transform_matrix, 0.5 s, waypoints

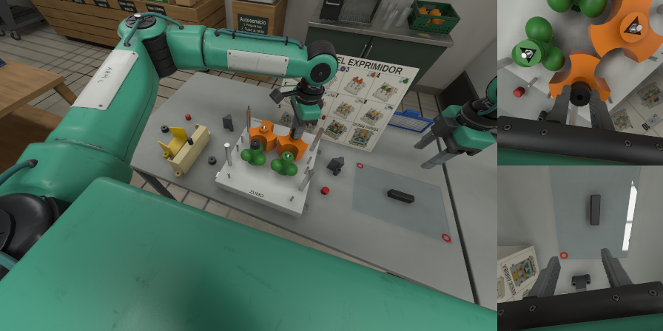R 541 -347 1000, -1 0 -100, -100 -9 1, 59. L 542 3 975, -2 1 -100, 91 41 -1, 27. Base. Camera 121 22 1382, 51 17 -84, 32 -95 0
right matrix: 0.085 -0.996 -0.005 0.541 -0.996 -0.085 0.001 -0.347 -0.001 0.005 -1.000 1.000; gripper: 0.059
left matrix: -0.406 0.913 -0.019 0.542 0.914 0.407 0.008 0.003 0.015 -0.014 -1.000 0.975; gripper: 0.027
base: 0.000 0.000 0.000

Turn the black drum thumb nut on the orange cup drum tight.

right matrix: 0.088 -0.996 -0.006 0.541 -0.996 -0.088 0.001 -0.347 -0.001 0.006 -1.000 1.000; gripper: 0.060
left matrix: -0.826 0.563 -0.019 0.544 0.563 0.826 -0.002 0.000 0.015 -0.012 -1.000 0.975; gripper: 0.041
